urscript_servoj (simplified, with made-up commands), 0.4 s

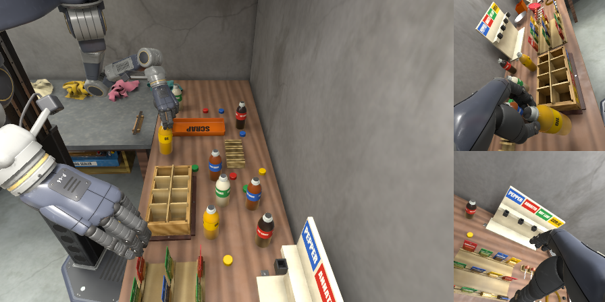R joints 82 70 -50 105 70 -96 8, 430 -411 450, 0 0 -100, 100 0 0, 96, tips 15 -12 123, 21 106 124, 4 106 125, -13 107 122, -28 104 102. L joints -57 -24 61 130 48 -87 -39, 314 164 237, 2 0 -100, -61 79 -1, 21, tips 15 -28 124, 23 -64 125, 6 -63 125, -10 -43 56, -22 -41 51. Torso joints 745. Base. Camera 636 -624 834, -8 75 -66, 99 14 4
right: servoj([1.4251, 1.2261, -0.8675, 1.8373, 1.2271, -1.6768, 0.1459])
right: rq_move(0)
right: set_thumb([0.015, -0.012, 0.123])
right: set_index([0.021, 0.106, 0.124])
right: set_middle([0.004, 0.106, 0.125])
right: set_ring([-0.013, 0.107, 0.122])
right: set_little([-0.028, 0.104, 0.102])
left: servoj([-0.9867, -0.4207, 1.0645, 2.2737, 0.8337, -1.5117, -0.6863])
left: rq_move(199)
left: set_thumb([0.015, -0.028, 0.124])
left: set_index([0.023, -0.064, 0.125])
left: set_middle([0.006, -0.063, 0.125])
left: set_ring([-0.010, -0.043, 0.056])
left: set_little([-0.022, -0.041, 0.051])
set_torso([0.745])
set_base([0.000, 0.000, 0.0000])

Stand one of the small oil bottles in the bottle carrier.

left: servoj([-1.0806, -0.2982, 0.7459, 2.3017, 0.4327, -1.4050, -0.3586])
left: rq_move(239)
left: set_thumb([0.016, -0.040, 0.121])
left: set_index([0.022, -0.058, 0.123])
left: set_middle([0.006, -0.057, 0.123])
